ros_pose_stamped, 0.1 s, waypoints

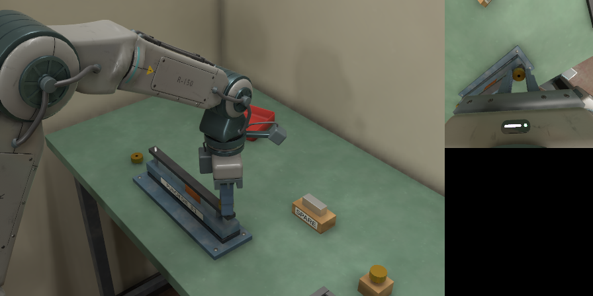R 538 -94 96, -1 0 -100, -78 -63 1, 27. Camera -74 -520 730, 67 47 -57, 57 -82 -2
pose: {position: {x: 0.5385, y: -0.0936, z: 0.0957}, orientation: {x: 0.903, y: -0.430, z: -0.003, w: 0.002}}
gripper: {position: 0.0265}

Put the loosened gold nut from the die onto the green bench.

pose: {position: {x: 0.5388, y: -0.0932, z: 0.0992}, orientation: {x: 0.911, y: -0.412, z: -0.003, w: 0.003}}
gripper: {position: 0.0206}
